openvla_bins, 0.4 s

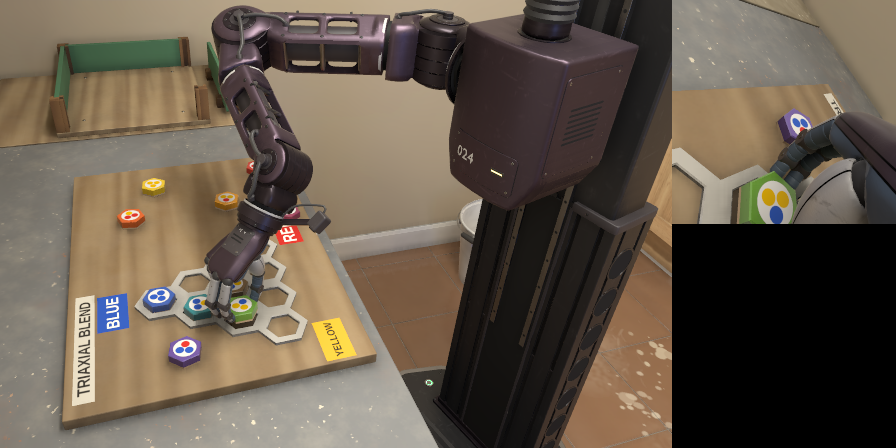R -135 114 847, -5 82 57, -67 40 -63, 35, tips 13 14 104, 20 61 105, 6 61 105, -9 35 47, -18 35 43. Base. Camera 632, 5 -82 -57

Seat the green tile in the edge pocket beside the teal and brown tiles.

126 134 131 128 125 126 64 128 128 128 128 128 128 128 128 128 128 128 128 128 128 128 128 128 128
